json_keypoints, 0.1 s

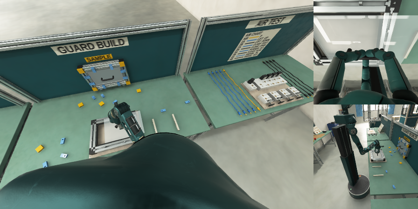R 315 318 138, 0 -1 -100, -4 -100 1, 8, tips 0 -9 148, 7 4 148, -17 10 152. Base. Camera 97 16 841, 52 12 -85, 22 -97 0
{"arm": {"points": [315.1, 319.5, 257.8, 315.2, 332.3, 137.6, 314.1, 304.1, 137.9], "thumb": [0.0, -8.8, 148.4], "index": [7.4, 4.3, 148.1], "middle": [-17.3, 10.0, 152.4]}, "base": [0.0, 0.0, 0.000]}

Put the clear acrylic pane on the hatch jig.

{"arm": {"points": [293.5, 376.1, 252.7, 293.5, 386.1, 132.7, 292.7, 366.1, 132.7], "thumb": [0.0, 1.0, 142.7], "index": [-8.3, -4.4, 137.0], "middle": [8.5, -4.5, 135.9]}}
